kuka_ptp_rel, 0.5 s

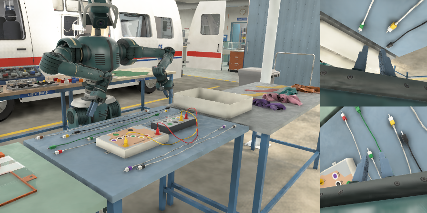R joints 87 46 -113 134 68 -106 18, 301 -262 122, 6 -53 -85, -95 23 -21, 25. L joints 85 73 -113 135 55 -103 -6, 294 384 120, 2 55 -84, -95 -25 -19, 25. Torso joints 492. Base. Camera 1469 -1053 523, -64 73 -25, 75 66 2

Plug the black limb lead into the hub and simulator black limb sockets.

R: PTP_REL {A1 -5.06, A2 -19.82, A3 -15.54, A4 -4.73, A5 4.02, A6 -1.68, A7 9.46}
L: PTP_REL {A1 -10.01, A2 -7.13, A3 -11.55, A4 -1.71, A5 -13.52, A6 -6.59, A7 1.44}
